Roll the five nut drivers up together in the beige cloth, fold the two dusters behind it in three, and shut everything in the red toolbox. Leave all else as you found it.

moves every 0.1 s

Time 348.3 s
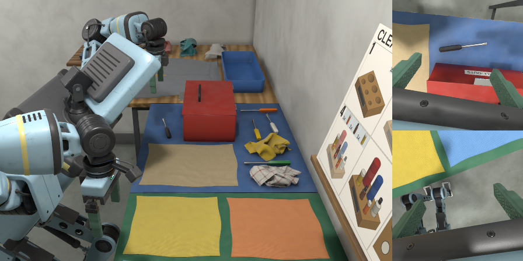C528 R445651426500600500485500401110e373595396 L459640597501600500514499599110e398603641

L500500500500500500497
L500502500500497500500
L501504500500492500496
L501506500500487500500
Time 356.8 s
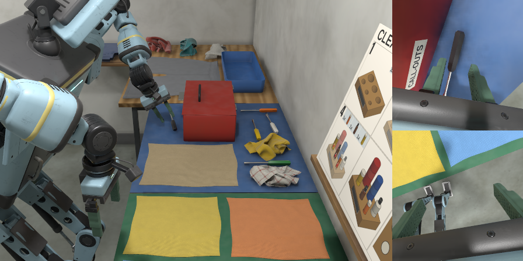C528 R445651426500600500485500401110e390551394 L469680609545589508413546484037e416578652

hold
hold
L503503502500500500497
L505506504
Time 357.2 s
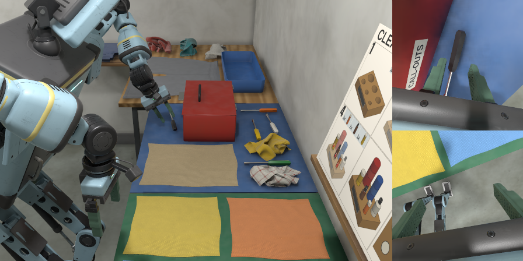C528 R445651426500600500485500401110e390551394 L470681609546588508413547485034e416579652

L507508505
L508509505500501500500
L507509504
L506509503
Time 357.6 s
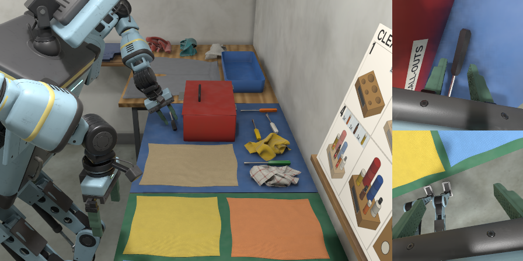C528 R445651426500600500485500401110e390551394 L473685611546589508413546485034e416583653

L505508501
L504507501500500499488
L503505500
L502504500500500500500
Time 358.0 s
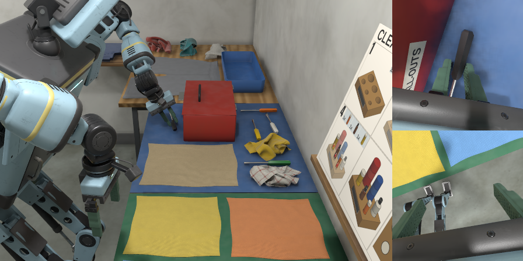C528 R445651426500600500485500401110e390551394 L474687612546588508413547485022e416587655

hold
L501503500
hold
L501503500500500500478
hold
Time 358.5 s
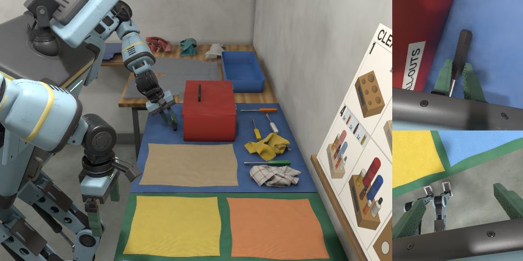C528 R445651426500600500485500401110e390551394 L474687611546588508413547486018e417588655

hold
hold
hold
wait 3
L498492500499500503500
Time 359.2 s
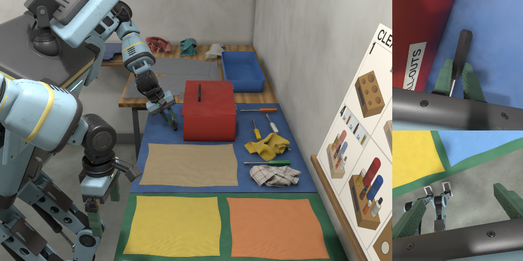C528 R445651426500600500485500401110e390551394 L474687611546589508413546485018e417588655

L497480497498500506500
L498473487499501509500e515453477
L499473476499503511500e523455470
L501479465499504511500e530463466
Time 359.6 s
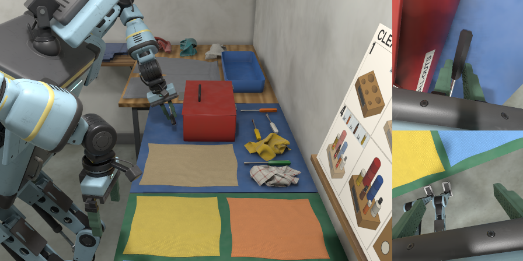C528 R445651426500600500485500401110e390551394 L474676604534594506407534487018e423571646

L502485459498504510500e532473465
L502491455498505508500e532485468
L504493454499505505500e529499478
L505496454499504502500e528512485
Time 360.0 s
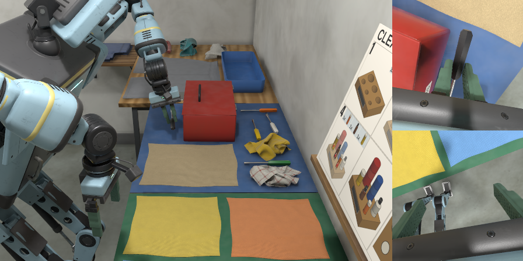C528 R445651426500600500485500401110e390551394 L475673587524597503403525493018e436564633

L506498455499503500500e527519489
L506500455500503498500e529524488
L507501454500503497500e530525486
R500500500 L508502454500503496500e531527481
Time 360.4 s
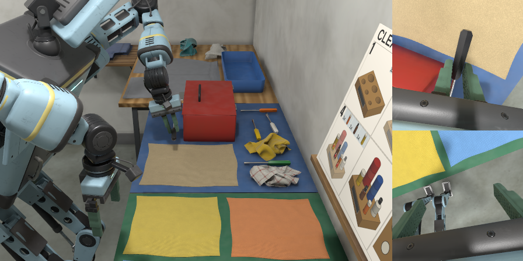C528 R445651426500600500485500401110e390551394 L477673565527596501404527498018e449573626

L509503454500503495500e531529477
L511506455499503493500e529532475
L514508456499502492500e527535474
L516511461499501492500e523535475
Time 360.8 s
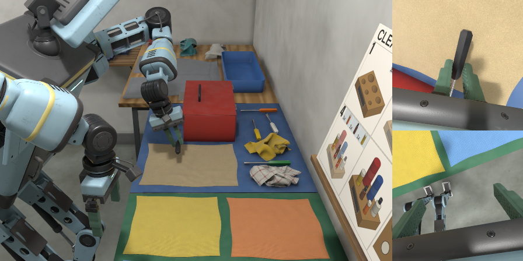C528 R445651426500600500485500401110e390551394 L481675548534594500406534500018e462587615

Re500500500 L517513465500501491500e520534473
L516516471500501491500e515541479
L513518478500500492500e508555492
L507520488499500495500e502547498
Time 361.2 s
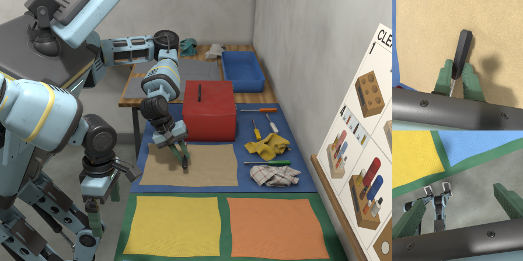C528 R445651426500600500485500401110e390551394 L488683534546589500411546501018e468605607

L503518497e498531501
L500512500
hold
hold
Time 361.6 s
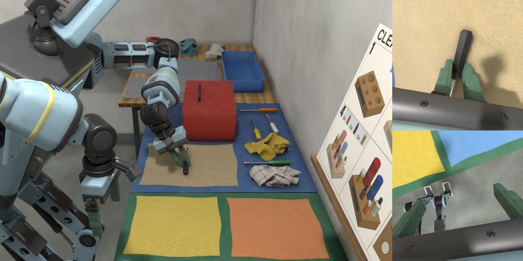C528 R445651426500600500485500401110e390551394 L489687534547588499412547501018e468614607

L500499500501500500510
L500498500501500500514
L500498500500500500500
L499498501
